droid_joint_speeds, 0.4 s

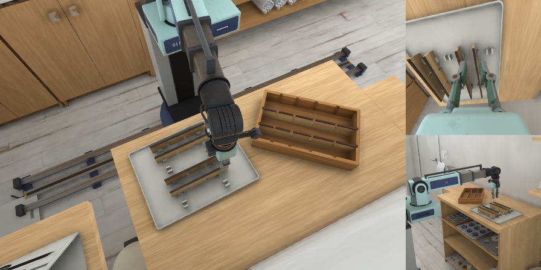R joints 12 94 86 91 0 -94 -96, 673 -127 108, 0 0 -100, 100 -10 0, 26. Torso joints 651. Base. Camera 932 -279 831, -44 16 -88, 41 91 -4

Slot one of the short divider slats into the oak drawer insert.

[0.21, -0.07, 0.024, 0.024, 0.00, 0.08, -0.45, 0.73, 0.000, 0.000, 0.000, 0.000]
